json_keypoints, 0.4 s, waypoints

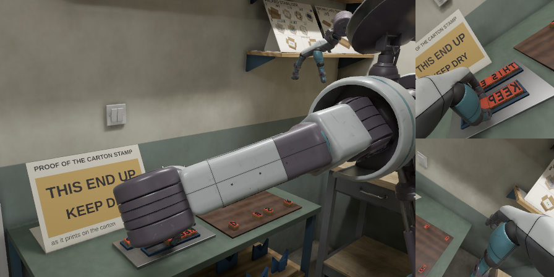R 561 -387 1368, 0 0 -100, 100 0 0, 119, tips 21 -14 152, 30 130 154, 6 130 155. L 560 342 861, 0 0 -100, -100 -2 0, 15, tips 21 -34 153, 23 -84 155, 8 -55 79. Base. Camera -314 978 1500, 72 -65 -26, -66 -75 4
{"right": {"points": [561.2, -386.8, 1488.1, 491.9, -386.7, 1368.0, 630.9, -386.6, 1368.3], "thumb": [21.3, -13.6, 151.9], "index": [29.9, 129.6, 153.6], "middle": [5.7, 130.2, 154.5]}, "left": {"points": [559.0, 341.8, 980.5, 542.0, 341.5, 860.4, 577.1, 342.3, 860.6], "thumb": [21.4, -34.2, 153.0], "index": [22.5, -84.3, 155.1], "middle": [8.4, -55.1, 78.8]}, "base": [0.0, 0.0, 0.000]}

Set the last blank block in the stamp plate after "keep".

{"right": {"points": [561.1, -386.8, 1488.8, 491.6, -386.7, 1368.8, 630.6, -386.7, 1368.8]}, "left": {"points": [558.8, 341.2, 980.5, 540.2, 340.8, 860.4, 577.8, 342.1, 860.5], "thumb": [21.1, -32.2, 153.1], "index": [22.4, -86.5, 155.1], "middle": [8.5, -55.2, 78.8]}, "base": [-0.4, 0.0, 0.001]}
